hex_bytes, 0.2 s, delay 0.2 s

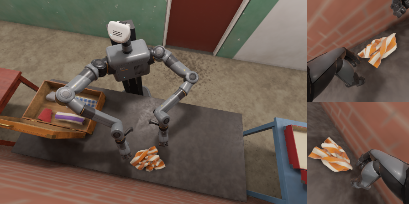R -150 1080 86, 1 100 0, 29 0 -96, 46, tips 17 16 123, 26 78 124, 6 78 125, -15 78 121. L 85 1095 165, 0 100 1, -12 -1 99, 45, tips 17 -16 124, 26 -77 125, 6 -78 125, -15 -78 121. Base. Camera 1999, 2 92 39, 100 -3 0

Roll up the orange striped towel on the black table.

81082B8348008007D58668008158007FC7F47FA8007ED8008027EE8008357E08368338017F188F8007EB80080081B800800814800802812800800800800
